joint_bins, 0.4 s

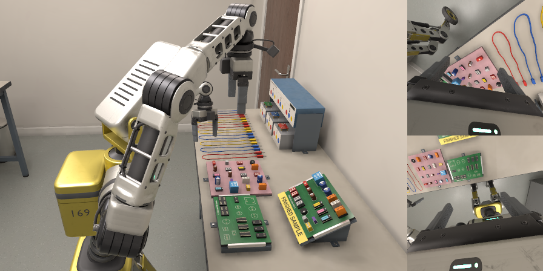R joints 160 -13 -130 48 -8 110 -132, 337 52 476, 0 0 -100, 0 -100 0, 110. L joints 74 97 -70 91 106 -94 -56, 319 519 129, 0 -23 -97, 78 61 -14, 110. Torso joints 413. Base. Camera 149 -753 793, 11 88 -46, 99 -12 1

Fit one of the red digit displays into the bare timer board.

129 129 128 131 128 126 128 255 127 95 124 135 99 135 86 255 130 128 128 128
